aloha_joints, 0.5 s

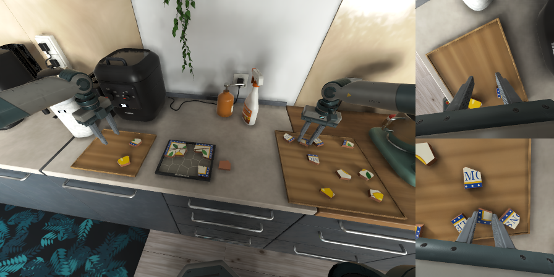R joints 100 62 -118 86 -84 71 52, 608 -521 32, 0 0 -100, 51 86 0, 36. L joints 86 48 -89 82 87 -87 94, 683 371 72, 0 0 -100, 86 -51 0, 56. Torso joints 761. Base. Head -6 46. Camera 137 -9 587, 69 -7 -72, -10 -99 0
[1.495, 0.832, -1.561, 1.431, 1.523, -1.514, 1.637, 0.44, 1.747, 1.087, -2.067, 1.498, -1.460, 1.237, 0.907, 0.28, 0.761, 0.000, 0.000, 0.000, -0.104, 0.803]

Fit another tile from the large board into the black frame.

[1.498, 0.832, -1.560, 1.431, 1.525, -1.516, 1.636, 0.44, 1.826, 1.029, -2.052, 1.711, -1.477, 1.292, 0.671, 0.21, 0.759, 0.000, 0.000, 0.000, -0.101, 0.803]
